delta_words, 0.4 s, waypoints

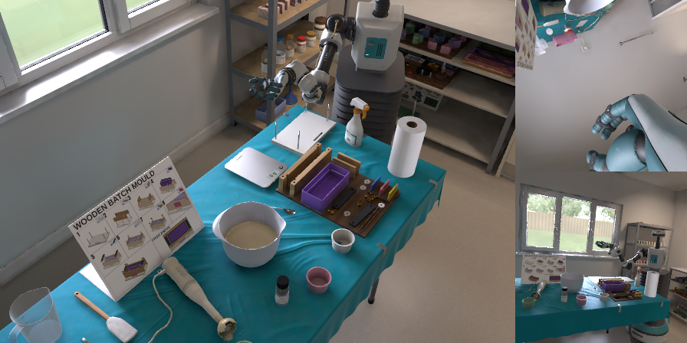R -13 982 1534, -87 -41 -29, 17 30 -94, 22, tips 15 28 124, 23 65 126, 6 65 125, -10 40 66, -21 39 60. Base. Camera 1434, 0 67 74, 100 0 0

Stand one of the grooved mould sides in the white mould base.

R right 56 down 81 away 1 tipaway 8 ccw 4 tipright 26 open 1t500500500i500500500m500500500r500500499l500500499 B500500500
